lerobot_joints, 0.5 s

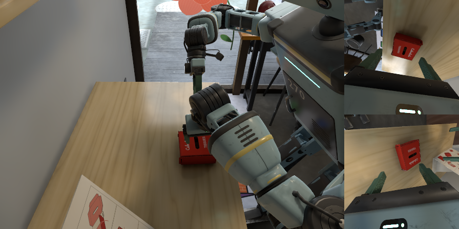R joints 95 70 -68 130 100 -60 65, 410 -186 146, 11 61 -78, 15 77 62, 90. L joints 104 31 -68 105 98 -90 -25, 453 53 165, -15 -36 -92, 98 -17 -10, 100. Torso joints 396. Base. Camera 650 540 703, -15 -74 -65, -98 20 -1
{"right_j1.pos": 95.5, "right_j2.pos": 70.3, "right_j3.pos": -68.4, "right_j4.pos": 129.6, "right_j5.pos": 100.4, "right_j6.pos": -59.8, "right_j7.pos": 64.8, "right_grip.pos": 82, "left_j1.pos": 104.4, "left_j2.pos": 30.5, "left_j3.pos": -68.0, "left_j4.pos": 104.9, "left_j5.pos": 97.6, "left_j6.pos": -89.8, "left_j7.pos": -25.1, "left_grip.pos": 91, "t1.pos": 395.7, "forward.pos": 0.0, "left.pos": 0.0, "turn_left.pos": 0.0}

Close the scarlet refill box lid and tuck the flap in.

{"right_j1.pos": 95.5, "right_j2.pos": 70.4, "right_j3.pos": -68.3, "right_j4.pos": 129.4, "right_j5.pos": 100.6, "right_j6.pos": -60.1, "right_j7.pos": 64.5, "right_grip.pos": 82, "left_j1.pos": 104.4, "left_j2.pos": 30.7, "left_j3.pos": -67.9, "left_j4.pos": 105.0, "left_j5.pos": 98.0, "left_j6.pos": -90.1, "left_j7.pos": -25.2, "left_grip.pos": 91, "t1.pos": 395.7, "forward.pos": 0.1, "left.pos": -0.1, "turn_left.pos": 0.0}
